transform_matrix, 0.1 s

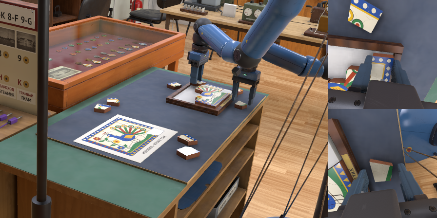R 327 37 42, 0 0 -100, -96 -27 0, 58. L 563 48 54, 0 0 -100, 28 -96 0, 38. Base. Camera -669 1574 687, 63 -69 -37, -71 -70 10
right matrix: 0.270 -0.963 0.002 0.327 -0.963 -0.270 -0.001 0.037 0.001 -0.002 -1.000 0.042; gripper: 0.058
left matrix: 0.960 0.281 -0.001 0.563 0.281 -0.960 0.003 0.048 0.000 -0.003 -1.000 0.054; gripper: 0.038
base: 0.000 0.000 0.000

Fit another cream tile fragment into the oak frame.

right matrix: 0.270 -0.963 0.002 0.327 -0.963 -0.270 -0.001 0.037 0.001 -0.001 -1.000 0.042
left matrix: 0.960 0.281 0.000 0.563 0.281 -0.960 0.003 0.048 0.000 -0.003 -1.000 0.049; gripper: 0.028
base: 0.000 0.000 -0.001
